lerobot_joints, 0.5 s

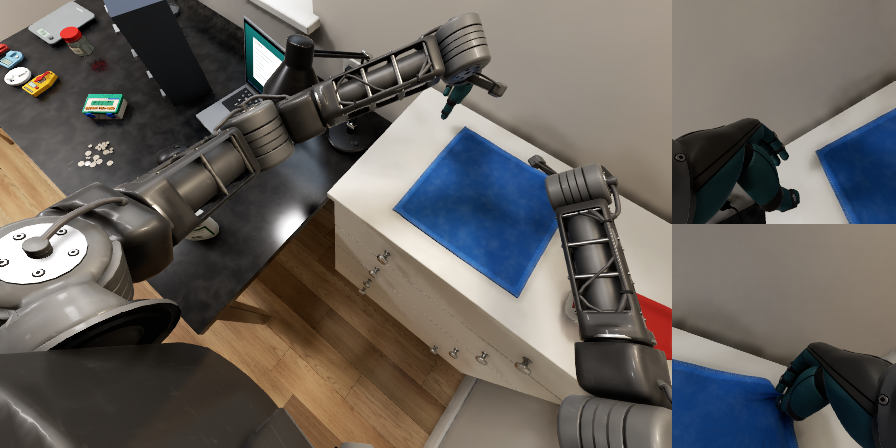R joints 69 8 -74 49 18 -61 71, 787 -105 232, 24 -8 -97, 92 -30 25, 0, tips 15 42 123, 21 58 126, 5 56 125, -13 52 122. L joints 60 24 -46 72 28 -80 41, 726 213 302, 0 0 -100, -98 -21 0, 44, tips 15 -18 124, 21 -76 125, 4 -76 125, -13 -77 122. Torso joints 498. Base. Head 47 69. Camera 198 41 806, 25 26 -93, 73 -69 0
{"right_j1.pos": 69.0, "right_j2.pos": 8.4, "right_j3.pos": -73.7, "right_j4.pos": 48.6, "right_j5.pos": 17.9, "right_j6.pos": -61.3, "right_j7.pos": 71.1, "right_grip.pos": 0, "right_thumb_x.pos": 15.0, "right_thumb_y.pos": 41.7, "right_thumb_z.pos": 122.6, "right_index_x.pos": 21.4, "right_index_y.pos": 57.8, "right_index_z.pos": 125.5, "right_middle_x.pos": 4.5, "right_middle_y.pos": 55.9, "right_middle_z.pos": 124.6, "right_ring_x.pos": -12.8, "right_ring_y.pos": 52.0, "right_ring_z.pos": 122.1, "left_j1.pos": 60.4, "left_j2.pos": 24.1, "left_j3.pos": -45.6, "left_j4.pos": 71.7, "left_j5.pos": 28.4, "left_j6.pos": -79.6, "left_j7.pos": 41.4, "left_grip.pos": 45, "left_thumb_x.pos": 14.6, "left_thumb_y.pos": -17.7, "left_thumb_z.pos": 124.3, "left_index_x.pos": 21.1, "left_index_y.pos": -76.2, "left_index_z.pos": 125.3, "left_middle_x.pos": 3.8, "left_middle_y.pos": -76.2, "left_middle_z.pos": 125.3, "left_ring_x.pos": -12.9, "left_ring_y.pos": -76.7, "left_ring_z.pos": 122.0, "t1.pos": 497.7, "forward.pos": 0.0, "left.pos": 0.0, "turn_left.pos": 0.0, "pan.pos": 46.7, "tilt.pos": 68.8}

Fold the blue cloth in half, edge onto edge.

{"right_j1.pos": 69.1, "right_j2.pos": 8.4, "right_j3.pos": -73.7, "right_j4.pos": 48.6, "right_j5.pos": 17.9, "right_j6.pos": -61.3, "right_j7.pos": 71.1, "right_grip.pos": 0, "right_thumb_x.pos": 16.2, "right_thumb_y.pos": 50.3, "right_thumb_z.pos": 119.8, "right_index_x.pos": 20.6, "right_index_y.pos": 49.2, "right_index_z.pos": 122.5, "right_middle_x.pos": 4.7, "right_middle_y.pos": 53.1, "right_middle_z.pos": 123.3, "right_ring_x.pos": -12.8, "right_ring_y.pos": 52.4, "right_ring_z.pos": 122.0, "left_j1.pos": 62.8, "left_j2.pos": 14.7, "left_j3.pos": -47.9, "left_j4.pos": 56.9, "left_j5.pos": 22.5, "left_j6.pos": -75.8, "left_j7.pos": 47.8, "left_grip.pos": 45, "left_thumb_x.pos": 14.7, "left_thumb_y.pos": -17.4, "left_thumb_z.pos": 124.3, "left_index_x.pos": 21.1, "left_index_y.pos": -76.3, "left_index_z.pos": 125.3, "left_middle_x.pos": 3.9, "left_middle_y.pos": -75.8, "left_middle_z.pos": 125.2, "left_ring_x.pos": -12.8, "left_ring_y.pos": -76.5, "left_ring_z.pos": 122.0, "t1.pos": 497.8, "forward.pos": 0.0, "left.pos": 0.0, "turn_left.pos": 0.0, "pan.pos": 46.7, "tilt.pos": 68.8}
